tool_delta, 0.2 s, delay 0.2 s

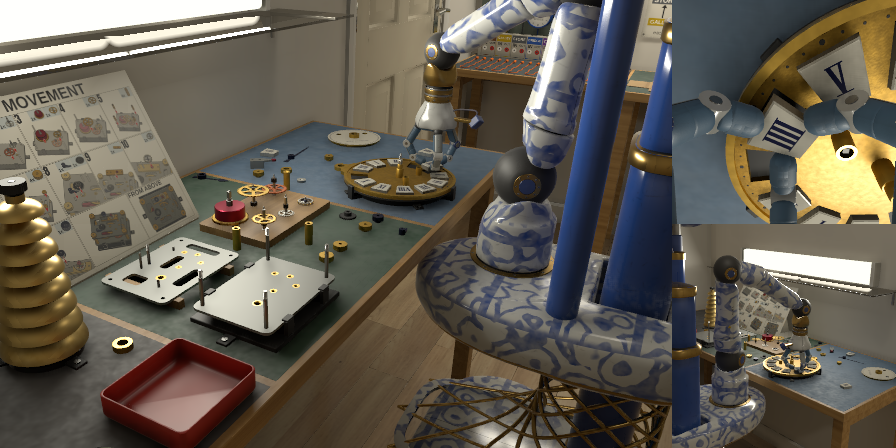R 222 453 1311, 0 100 0, -87 0 -50, 29, tips 0 -22 131, 20 11 132, -20 11 132. Base. Camera 1269, 1 41 91, 100 -2 0

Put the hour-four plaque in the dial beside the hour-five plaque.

R500500505500500500485t500504498i490497494m511497494 B500500500
